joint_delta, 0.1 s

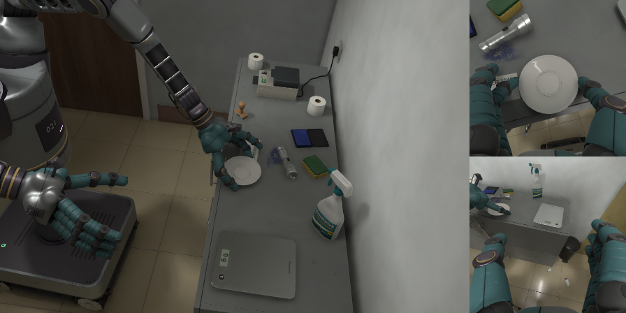R joints 53 28 3 145 125 58 -114, 572 -380 256, 89 19 -42, 26 -96 11, 202, tips 0 -119 232, 37 116 235, 0 116 235, -37 116 235. L joints -33 76 -42 98 152 24 -46, 873 60 35, 62 -9 -78, -17 -98 -2, 142, tips 0 89 232, 37 -127 231, 0 -81 235, -37 -138 226. Torso joints 237. Camera 950 -973 1157, -7 69 -72, 98 17 7

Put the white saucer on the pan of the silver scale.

R500499500501500500500500 L497478503504468494524485t500486501i500502501m500519500r500511506
